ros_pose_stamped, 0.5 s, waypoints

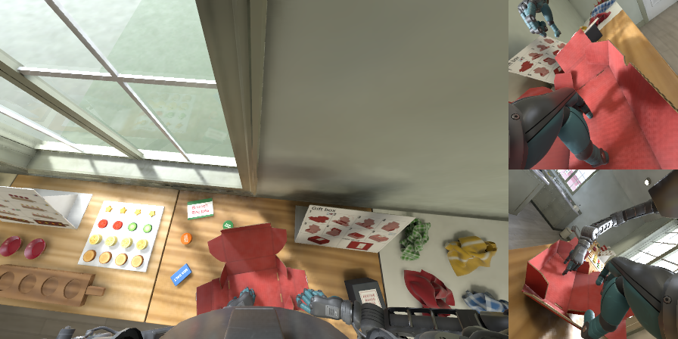R 6 -200 170, 29 34 -89, -6 94 34, 34, tips 15 13 109, 15 80 110, 6 43 74, -10 41 66. L -41 46 17, 16 6 -98, -37 93 -1, 46, tips 15 -2 124, 13 -82 125, 6 -43 73, -10 -40 65. Base. Head 0 69. Camera 216 0 964, 36 0 -93, 0 -100 0
right_pose: {position: {x: 0.0061, y: -0.1995, z: 0.1700}, orientation: {x: -0.002, y: 0.973, z: 0.176, w: 0.151}}
right_gripper: {position: 0.0336}
right_thumb: {thumb_x: 0.0152, thumb_y: 0.0131, thumb_z: 0.1094}
right_index: {index_x: 0.0153, index_y: 0.0798, index_z: 0.1103}
right_middle: {middle_x: 0.0062, middle_y: 0.0435, middle_z: 0.0742}
right_ring: {ring_x: -0.0100, ring_y: 0.0405, ring_z: 0.0658}
left_pose: {position: {x: -0.0407, y: 0.0457, z: 0.0169}, orientation: {x: -0.186, y: 0.979, z: 0.013, w: 0.086}}
left_gripper: {position: 0.0462}
left_thumb: {thumb_x: 0.0146, thumb_y: -0.0016, thumb_z: 0.1240}
left_index: {index_x: 0.0128, index_y: -0.0822, index_z: 0.1253}
left_middle: {middle_x: 0.0062, middle_y: -0.0434, middle_z: 0.0735}
left_ring: {ring_x: -0.0098, ring_y: -0.0402, ring_z: 0.0648}
base: {forward: 0.0000, left: 0.0000, turn_left: 0.000}
head: {pan: 0.000, tilt: 1.199}

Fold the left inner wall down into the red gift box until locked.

right_pose: {position: {x: 0.0623, y: -0.1484, z: 0.1136}, orientation: {x: -0.044, y: 0.969, z: 0.083, w: 0.229}}
right_gripper: {position: 0.0151}
right_thumb: {thumb_x: 0.0162, thumb_y: 0.0264, thumb_z: 0.1075}
right_index: {index_x: 0.0169, index_y: 0.0673, index_z: 0.1070}
right_middle: {middle_x: 0.0062, middle_y: 0.0435, middle_z: 0.0699}
right_ring: {ring_x: -0.0100, ring_y: 0.0404, ring_z: 0.0630}
left_pose: {position: {x: -0.0403, y: 0.0467, z: 0.0077}, orientation: {x: -0.182, y: 0.979, z: 0.022, w: 0.084}}
left_gripper: {position: 0.0499}
left_thumb: {thumb_x: 0.0154, thumb_y: -0.0024, thumb_z: 0.1242}
left_index: {index_x: 0.0149, index_y: -0.0904, index_z: 0.1254}
left_middle: {middle_x: 0.0062, middle_y: -0.0434, middle_z: 0.0731}
left_ring: {ring_x: -0.0099, ring_y: -0.0400, ring_z: 0.0642}
base: {forward: 0.0000, left: -0.0001, turn_left: 0.000}
head: {pan: 0.000, tilt: 1.198}
